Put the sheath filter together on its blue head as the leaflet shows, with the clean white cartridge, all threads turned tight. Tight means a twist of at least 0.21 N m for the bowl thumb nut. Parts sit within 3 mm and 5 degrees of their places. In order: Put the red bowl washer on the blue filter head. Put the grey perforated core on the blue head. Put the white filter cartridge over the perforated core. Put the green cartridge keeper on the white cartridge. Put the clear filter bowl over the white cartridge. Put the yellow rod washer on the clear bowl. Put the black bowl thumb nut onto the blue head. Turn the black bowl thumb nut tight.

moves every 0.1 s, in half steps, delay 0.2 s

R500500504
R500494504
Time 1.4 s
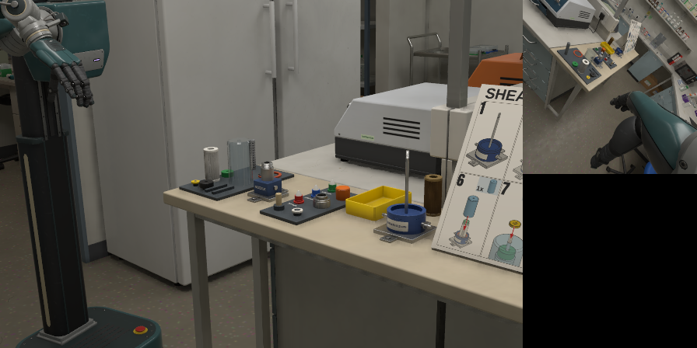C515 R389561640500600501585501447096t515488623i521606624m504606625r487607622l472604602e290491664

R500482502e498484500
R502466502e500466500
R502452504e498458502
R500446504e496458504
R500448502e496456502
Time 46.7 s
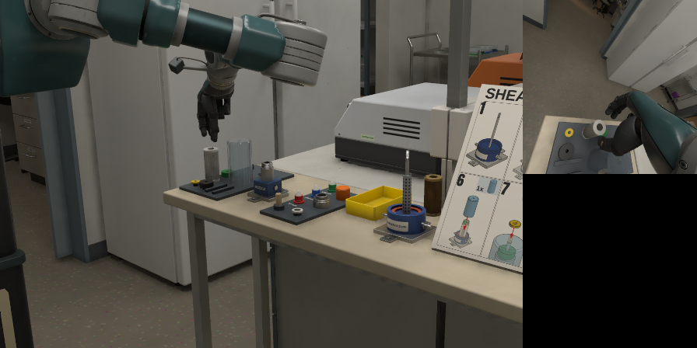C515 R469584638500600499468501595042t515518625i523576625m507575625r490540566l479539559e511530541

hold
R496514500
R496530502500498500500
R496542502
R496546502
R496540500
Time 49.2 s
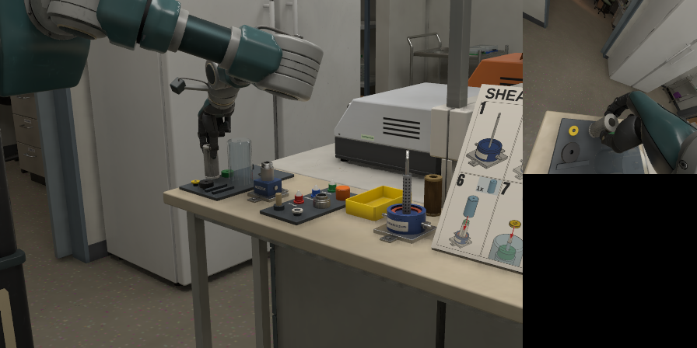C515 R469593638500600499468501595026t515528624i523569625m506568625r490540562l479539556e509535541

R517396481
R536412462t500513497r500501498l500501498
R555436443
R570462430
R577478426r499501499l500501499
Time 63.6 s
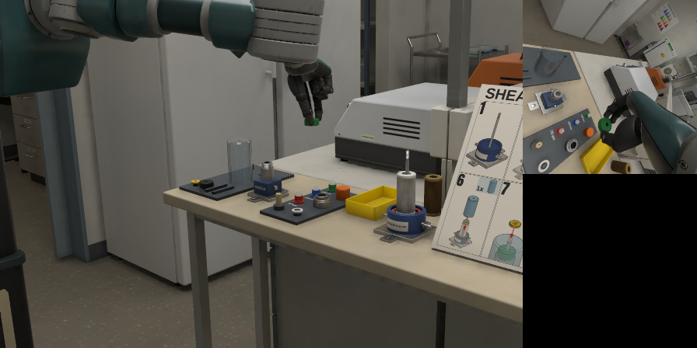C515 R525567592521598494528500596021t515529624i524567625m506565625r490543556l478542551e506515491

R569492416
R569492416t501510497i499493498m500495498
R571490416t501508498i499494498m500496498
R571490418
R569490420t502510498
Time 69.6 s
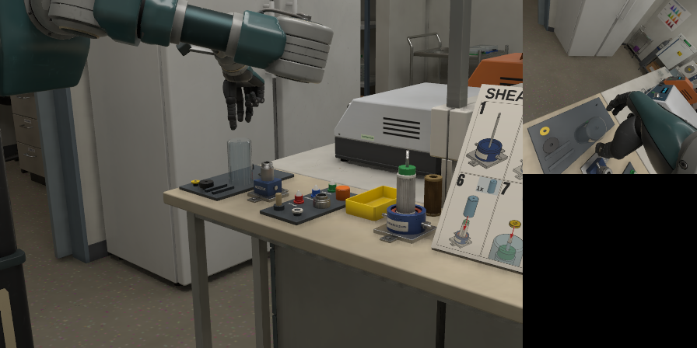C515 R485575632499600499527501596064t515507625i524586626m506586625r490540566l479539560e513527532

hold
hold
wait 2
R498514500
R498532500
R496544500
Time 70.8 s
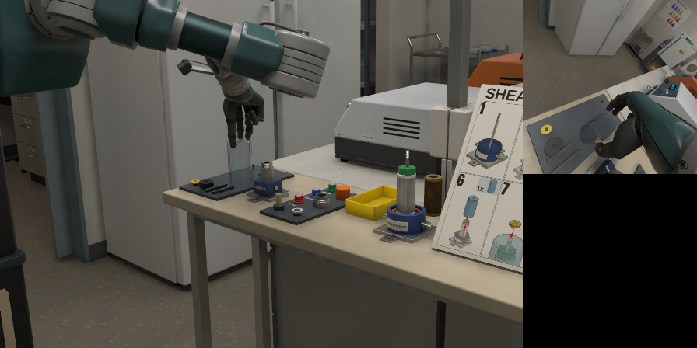C515 R485587632499600499527501596064t515507625i524586626m506586625r490540566l479539560e511533532

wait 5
Rt500505500i500495500m501495500
Rt500511500i500489500m501489500
Rt500511500i500489500
Rt500503500i500499500m500499500
Rt501511498i499498499m499497499r500501498l500500498
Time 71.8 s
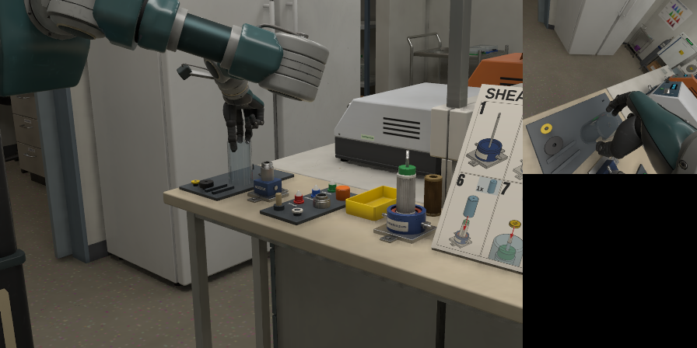C515 R485588632500600499527501596054t515512625i524581626m507581625r490540566l479539560e511534532

Rt502520497i499493499m499493498r500500497
R498488500t502521496i499490498m500490497r500500497l501500497
R498468500t501522496i499486498m500486497r500500497e508478500
R498440502r500500497l501501497
R496416500r500500497
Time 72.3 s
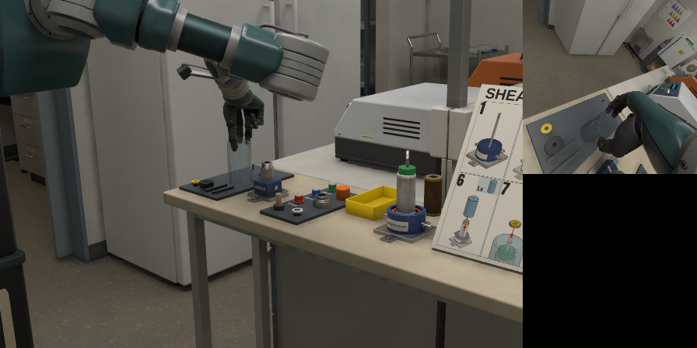C515 R485587632500600499527501596048t515516624i524579625m506579625r490540563l479539558e511534532

R502402492t501523495m500488497r500500497l500500498
R515398481r500501497l500500498
R532412462
R552436441r500501498l500501498e504456426
R564460428e498464404
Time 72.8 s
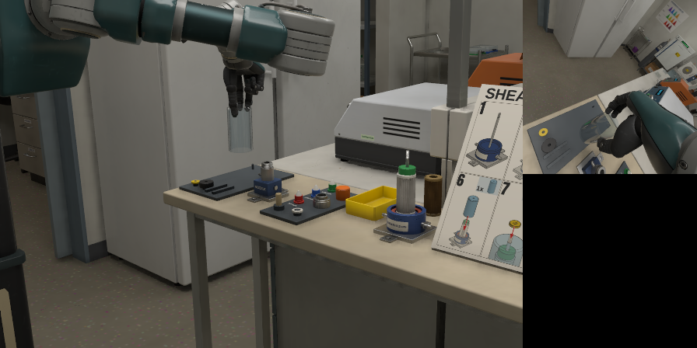C515 R487566630500600499527501596048t515515624i524578625m506578625r490540559l479540554e514523531

R571474422
R573482422r499501499l500501499
R573484422
R571484422500500498500
R571484420r500501499
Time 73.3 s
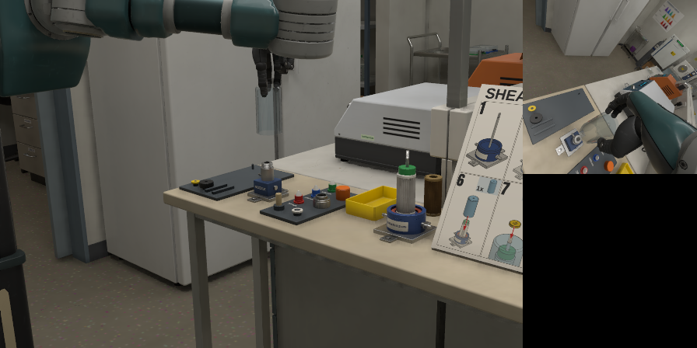C515 R504555611499600500527501596048t515515624i524578625m506578625r490541557l478541552e512515507

R571484420
R573484420498500500500
R573484420
R573484420
R571484420
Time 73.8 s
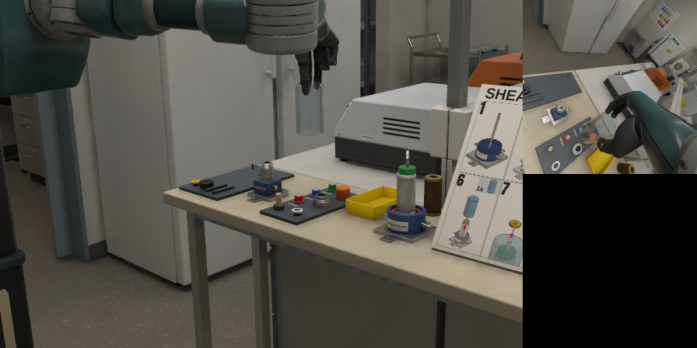C515 R524551590500600500527500596048t515515624i524578625m506578625r490543556l478542551e504510486

R571482420
R571484420
R571482420
R571484420
R571482420
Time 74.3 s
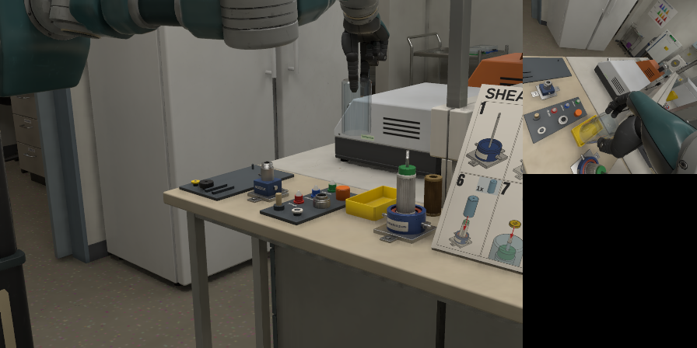C515 R544547569499600501527499596048t515515624i524578625m506578625r490543556l478542551e497507476

R558502433
R537536458
R515562481
R502572494
R498574500
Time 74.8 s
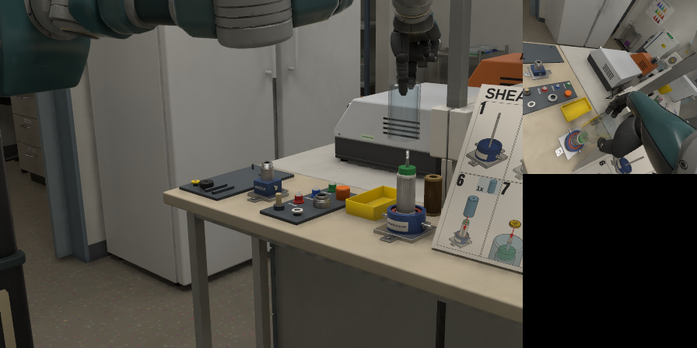C515 R561547551499600501527499596048t515515624i524578625m506578625r490543556l478542551e495507473

R496574502
R496570502
R496564500
R494552500e508504506
R496536502
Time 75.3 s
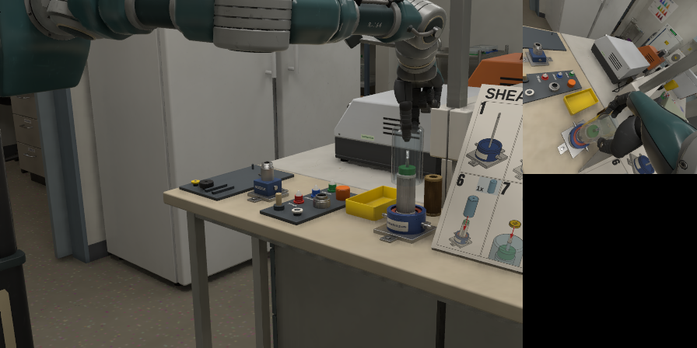C515 R562567550499600501527499596048t515515624i524578625m506578625r490543556l478542551e495509474

R496518502
hold
hold
hold
R498498500
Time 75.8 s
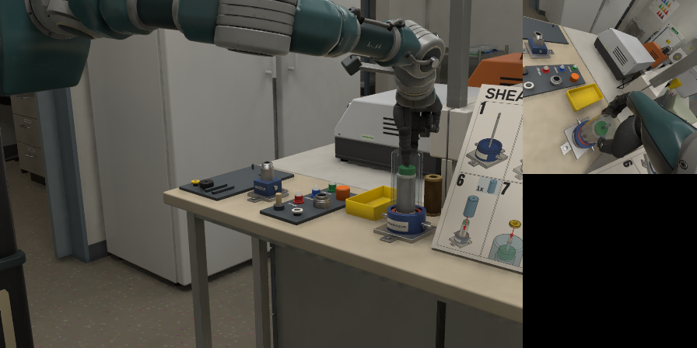C515 R562576550500600501527499596048t515515624i524578625m506578625r490543556l478542551e496510475

hold
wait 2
R496498502
R496502502498500498500
R496504502
R496506500
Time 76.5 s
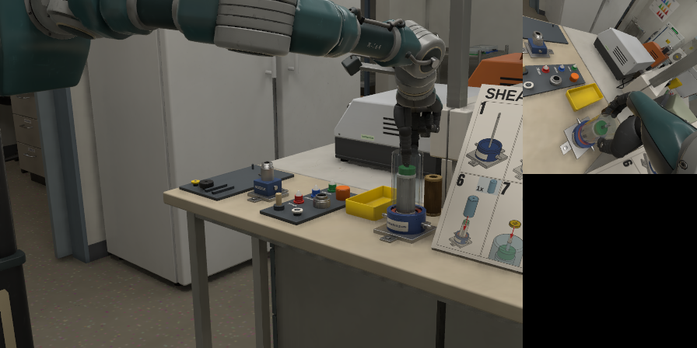C515 R562576550500600501527499596048t515515624i524578625m506578625r490543556l478542551e496510475

R496506500
hold
R496500500
R496502500
R496502500
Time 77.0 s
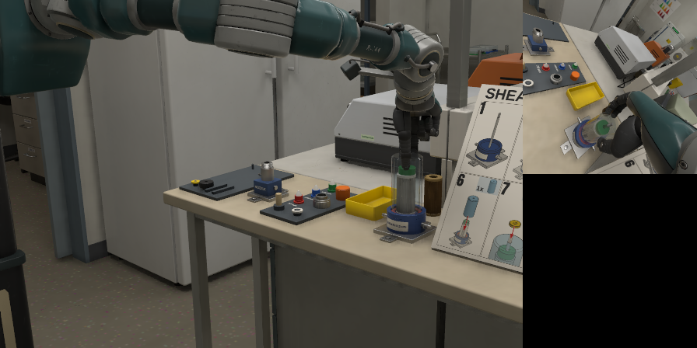C515 R562578550500600500527500596048t515515624i524578625m506578625r490543556l478542551e496510475

R496502502
R496504502
R498504500
hold
hold
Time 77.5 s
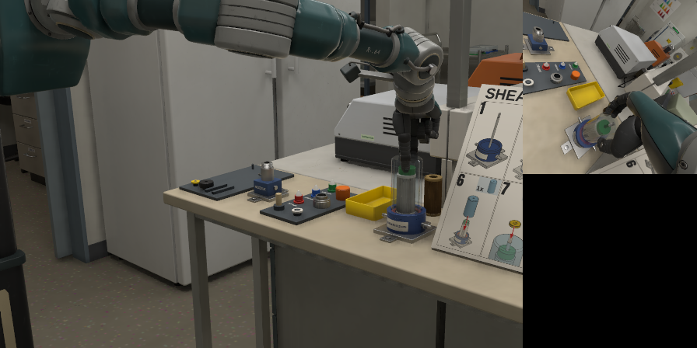C515 R562580550500600500527500596048t515515624i524578625m506578625r490543556l478542551e496511475

hold
R496502502t500512499i499494500m500494499
Rt499500500i500499500m500499500
Rt500499500i500501500m500501500
R496498500t500499500i500502500m500502500
R496482500t500499500i500503500m500502500
R492462504t500498500i500503500m500503500
R475456517500502498500t500495500i500505500m500505500r500500503l500498502
R456464533500504498500r500499504l500499503
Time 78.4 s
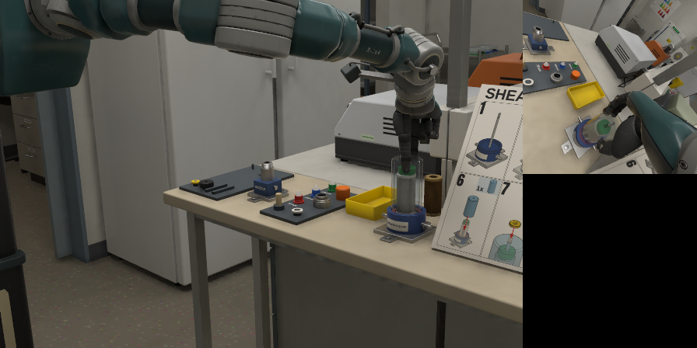C515 R562579550500600500527500596053t514513624i524580625m507580625r490543556l478542551e496510475

R433484550500506500500r500498507l501498506
R418500561500508500500t501499500
R412510569500508500500r500500503l500500503
R410512569502508500500r500500502l500500502
R410512569502508500500r500500502l500500502
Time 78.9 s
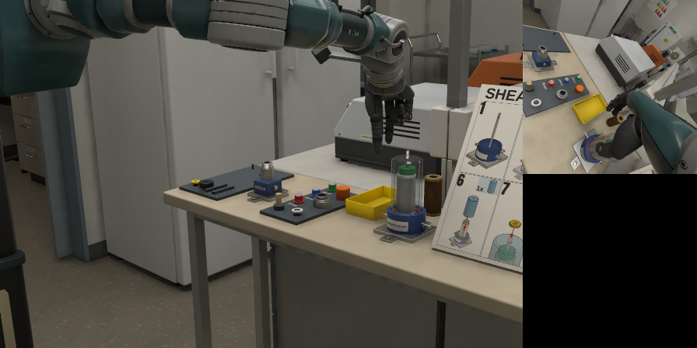C515 R549573560501600499532500595062t515508624i524585625m507585625r490541563l479539557e494508472

R410510567502508500500
R410510569500508502500r500500502
R410510569500510502500e526518534
R412510569502510500500e529520544
R412510567502508500500
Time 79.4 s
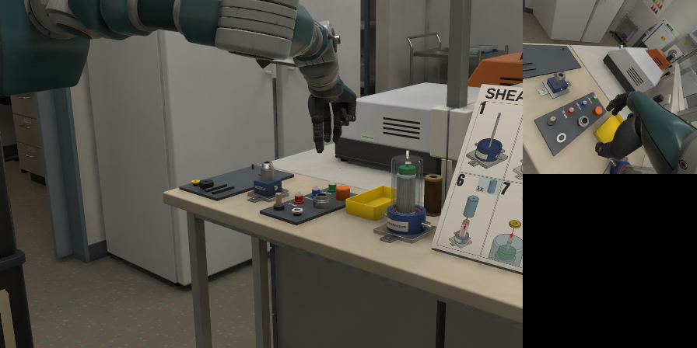C515 R526576577501600499538500592062t515508624i524585625m507585625r490541565l478539559e498512477

R410512567500508502500
R410512567500508502500
R412510567500510500500
R412510567500510500500
R412510567502508500500e518548599
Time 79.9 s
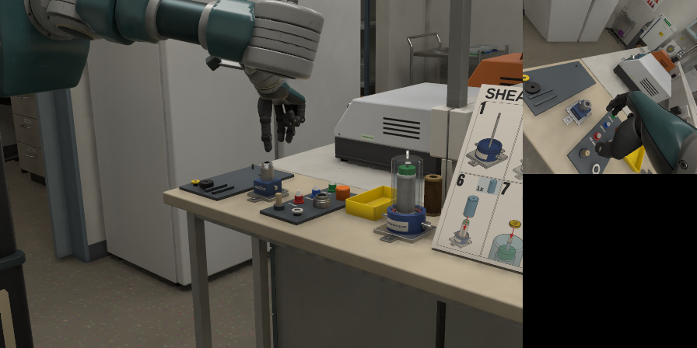C515 R503579595500600499546501589062t515508624i524585625m507585625r490541566l478539559e506521493

R410512567500508502500e512548607
R410512567500508502500e501550614
R412512567500508500500e491552616
R412512565500508500500e481548617
R414516563500508500500e471544612
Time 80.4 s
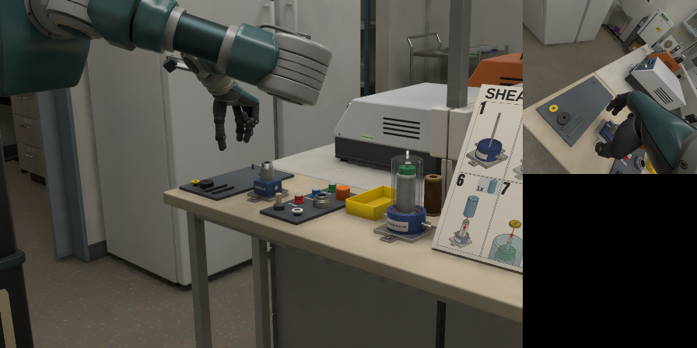C515 R480583613500600499553501585062t515508624i524585625m507585625r490541566l478539559e510535521

R427530554500508500500e467542590
R443546541500506500500
R469550520
R488544505
R498524500
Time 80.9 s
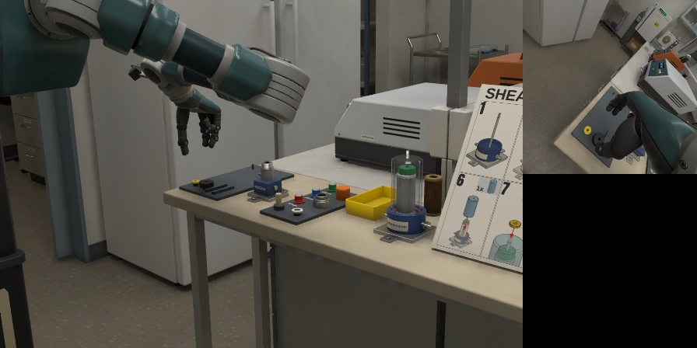C515 R461590629500600499559501581062t515508624i524585625m507585625r490541566l478539559e503547548

R498508500
hold
hold
hold
hold
hold
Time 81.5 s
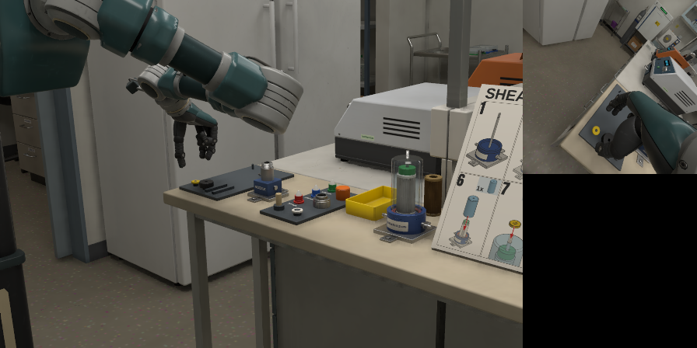C515 R459596629500600499559501581062t515508624i524585625m507585625r490541566l478539559e501550548

R498514500t500506500i500494500m500494500
R498530500t500511500i500489500m500489500
R498544498t500512500i500488500m500488500
R496550500t500511500i499489500m500489500e492512494
R496542500t500504500i499494500m500495500
R496530500t500503500i500496500m500497500
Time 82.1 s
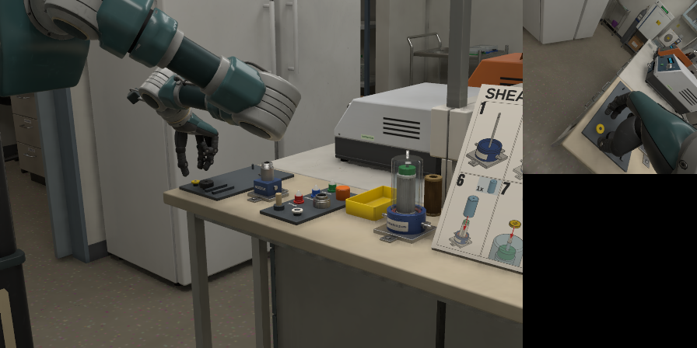C515 R460603629500600499559501581040t515519624i524574625m507574625r490541566l478539559e499552546

R496516500t500499500i500499500
Rt500505499i500497499m500497499r500500499
Rt500502500i500500499m500499500r500499500
Rt500504500i500498500m500499500
Rt500507499i500497500m500497500r500500498l501500498
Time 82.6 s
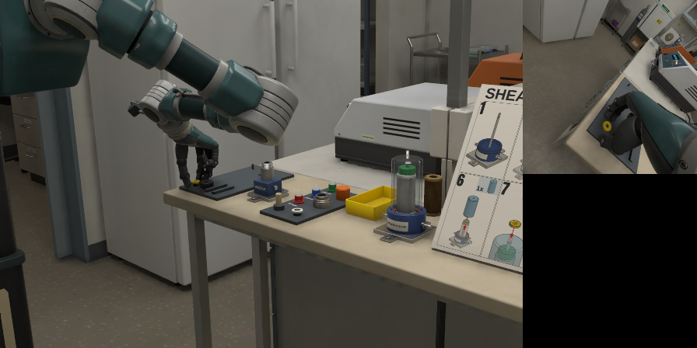C515 R459608629500600499559501581029t515524624i524568625m506568625r490541566l478539559e498554545

Rt499500500i500501501m500501500r500501500l501500500
hold
R498500500r500500501
Rt500498500i500501500
hold
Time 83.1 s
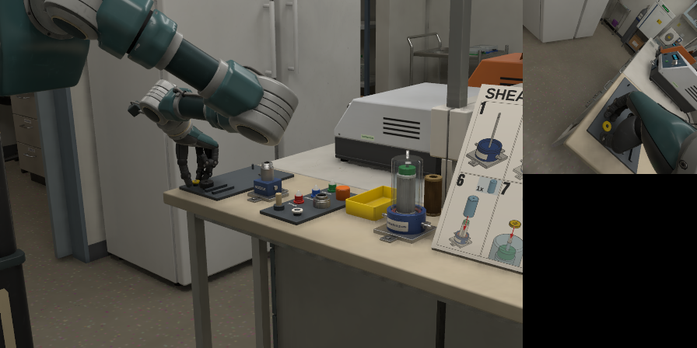C515 R459608629500600499559501581028t515525624i524568626m507569625r490541566l479539559e498554545

hold
hold
R498500500
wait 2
R498500500t500505500i500494500m500495500
Rt500511500i500489500m500489500
Rt500503500i500498500m500499500
Rt501506499i500497499m500498499r500500497l500500498
Rt500498500i500496500m500496500r499500500l500499500
Rt500502500i500496500m500497500r499500500
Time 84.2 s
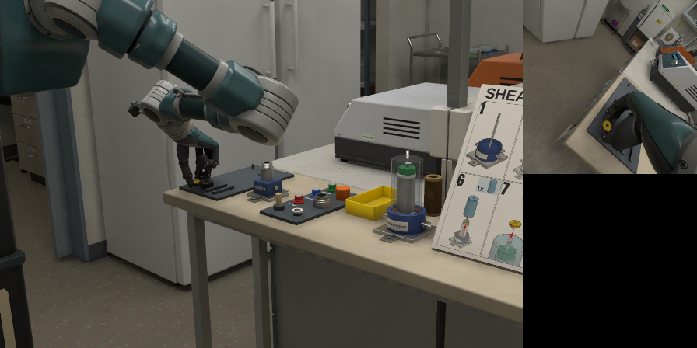C515 R460608629500600499559501581016t515531624i524561626m507562625r490540566l479539559e498554545

Rt500504499i499497499m500498499r500500499l500500499
Rt501506498m500500499r501500497l501500497
R498488500t501507498i500497499m500498499
R498468500r500500497l500500498
R500442498l500501498
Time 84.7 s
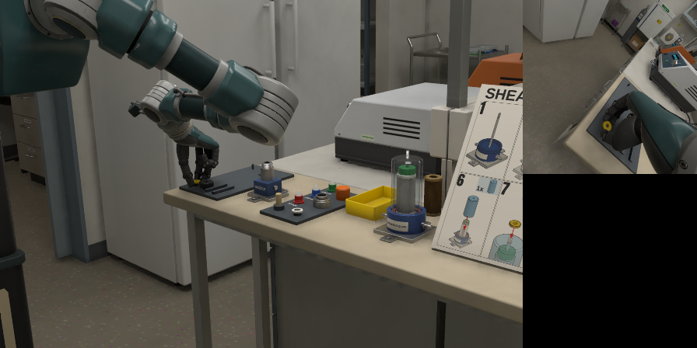C515 R460608629500600499559501581014t515532624i523560625m507561624r490540564l479539557e498554545

R502418496t500504499r500501498e519466511
R519412483i499497499r500501498e531454492
R544426465l500501499
R567448446
R578466435
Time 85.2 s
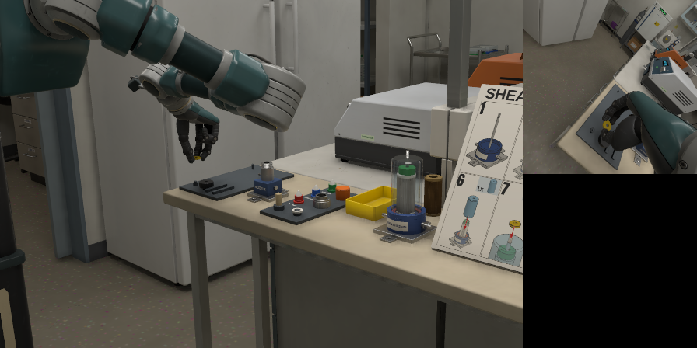C515 R462592628501600499559500581013t515532624i524560625m507561625r490541560l479540555e503547545

R582476431e523448389
R584480433500500498500e515444385
R584482435e505444384
R582482433e493444387
R584480433
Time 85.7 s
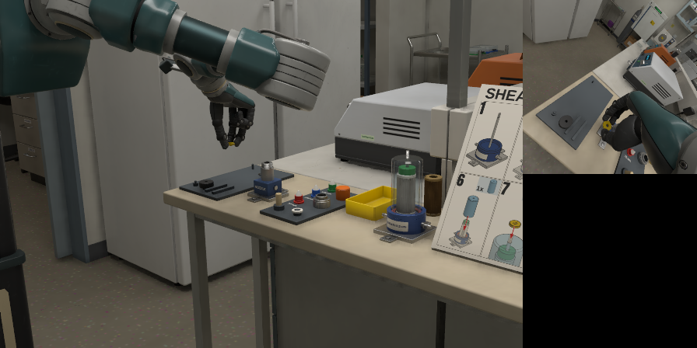C515 R483583611500600499559501581013t515532624i524559625m507561624r490541560l479541554e510534519

R584480433
R584482433
R584482433
R584480433
R584480433
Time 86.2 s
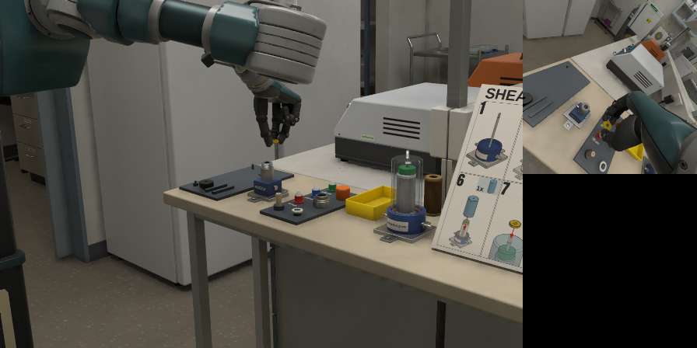C515 R506578593500600500559501581013t515532624i524559625m507561624r490541560l479541554e505520491

R584480433
R584480433
R584480431
R584480431
R584480433
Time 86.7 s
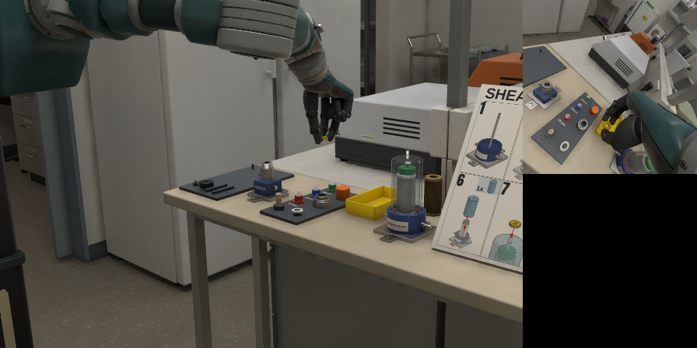C515 R529573575499600500559500581013t515532624i524559625m507561624r490541560l479541554e496510475

R582482433
R582482433
R578484437
R559498451498500498500
R530520474
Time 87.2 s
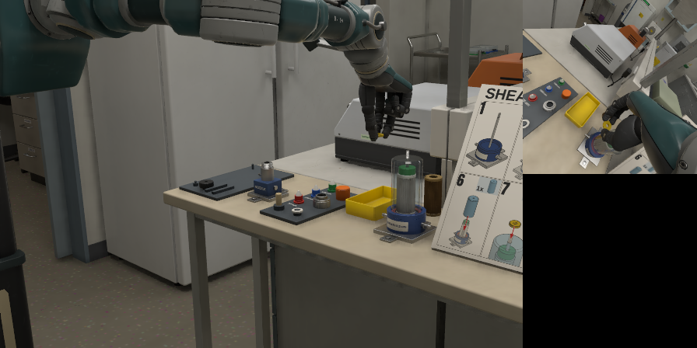C515 R552568557499600501559500581013t515532624i524559625m507561624r490541560l479541554e492506470

R506526492
R498514500
hold
hold
hold
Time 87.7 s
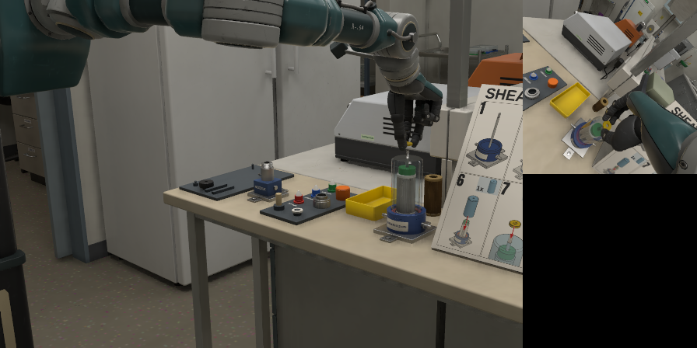C515 R561571550499600501559500581013t515532624i524559625m507561624r490541560l479541554e492507471

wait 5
R496498502
hold
R496496502
hold
hold
R496504500
R498508498
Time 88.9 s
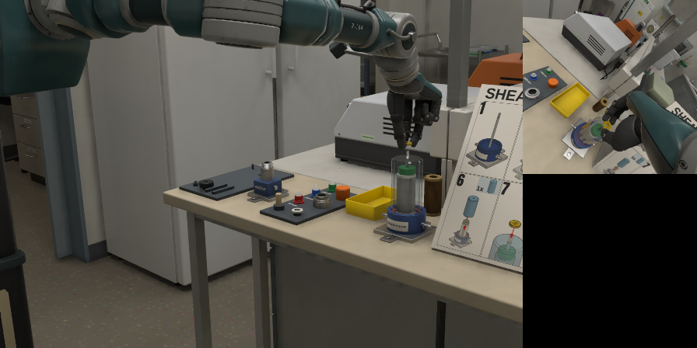C515 R561571550499600501559500581013t515532624i524559625m507561624r490541560l479541554e493507471

R498508498
R498506500
R498504502
R500504502
R498502502
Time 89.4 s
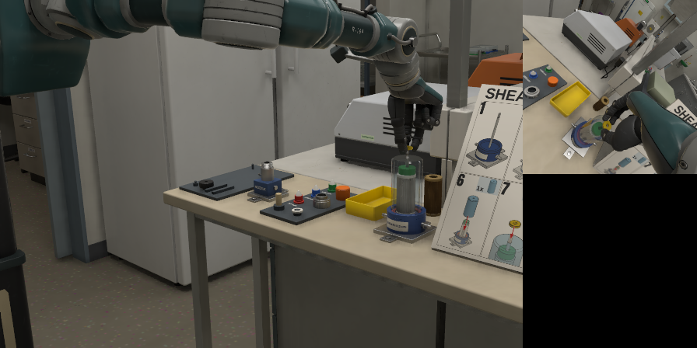C515 R561573550499600501559500581013t515532624i524559625m507561624r490541560l479541554e493507471

R496504500
R496504500
R496504500
R496504502500498500500
R496504500
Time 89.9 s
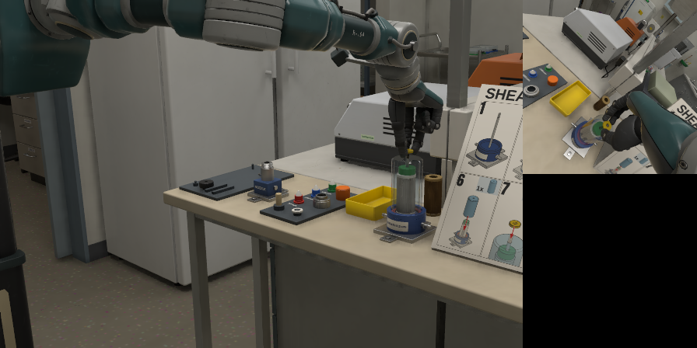C515 R562574550499600501559500581013t515532624i524559625m507561624r490541560l479541554e493508471

R498502500500500500500
hold
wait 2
Rt501502500i500498500m500499500
Rt500499500i500499500m500499500
Ri500501500m500501500
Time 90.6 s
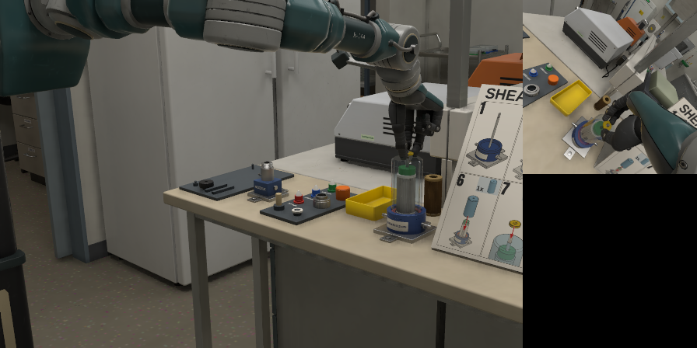C515 R562575550499600501559500581013t515532624i524559625m507561625r490541560l479541554e493508471

R494496502t500499500i500502500m500502500
R492482504t500498500i500503500m500503500
R485470509t500497500i500503500m500503500
R458480530500496500500t500491500i500511500m500509500r500500502l500500502
R431498550500494500500t500490500i500512500m500511500l500498503
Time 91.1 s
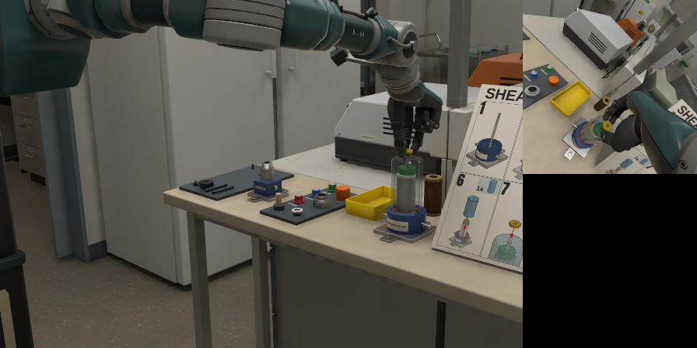C515 R561573550499600501559500581018t515530624i524562626m507563625r490541560l479541554e493508471

R416508563500494500500
R414510565500494500500r500500502l501499503
R412512567500492500500
R412512565500492500500r500500502
R412512565500494500500r500500502l500500502e521510521
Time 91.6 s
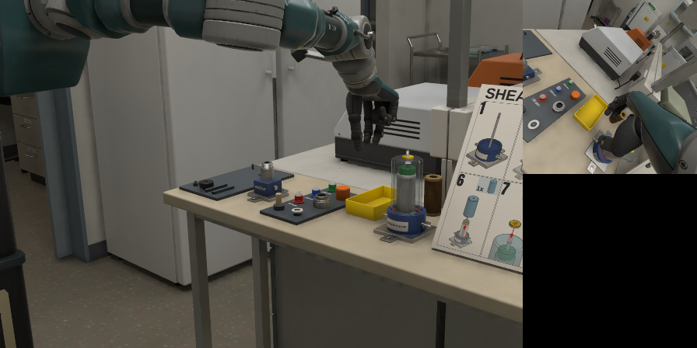C515 R543574564499600500555500584040t515519624i524574626m507574625r490541562l479539558e493508471

R410512565500494500500
R412510567500492500500r500500502l500500501
R410514563500492502500
R412512565500494500500
R412512565500494500500
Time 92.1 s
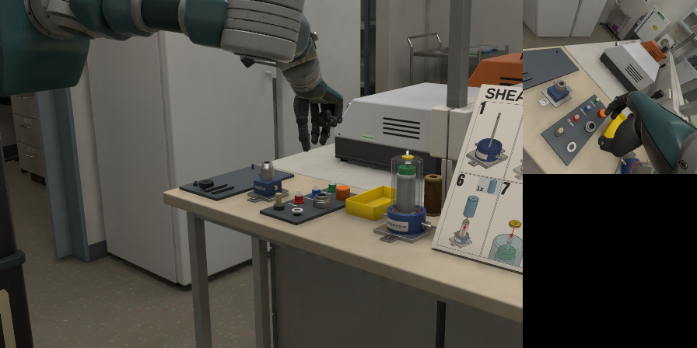C515 R520577581500600499549501587040t515519624i524574626m507574625r491541565l479539560e499512478

R412512565500494500500
R412512565500492500500
R412510565500492500500e525540578
R412510565500494500500e523540584
R412512563500494500500e517542589
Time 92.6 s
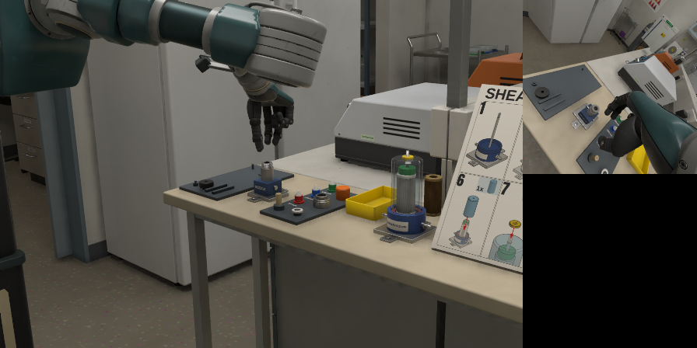C515 R497581598500600499543501590040t515519624i524574626m507574625r491541566l479539560e506523494

R410512563500494500500e511546591
R412512563500494500500e502544598
R414514563500494500500
R427532552500494500500
R446548537
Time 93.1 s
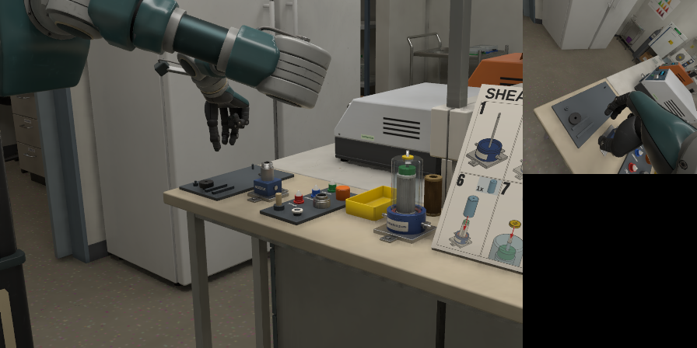C515 R475584615500600499538501592040t515519624i524574626m507574625r491541566l479539560e510535520

R471550518500498500500
R490540505
R498524500
hold
hold
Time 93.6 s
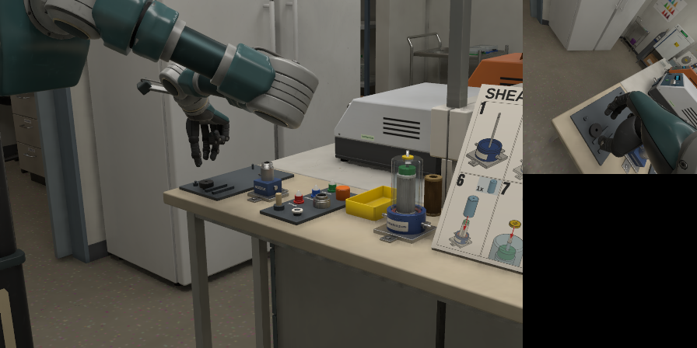C515 R466595622501600498536502593040t515519624i524574626m507574625r491541566l479539560e506545532

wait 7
R498500500
hold
hold
hold
R496514500
R496532500e496508496
R498544500
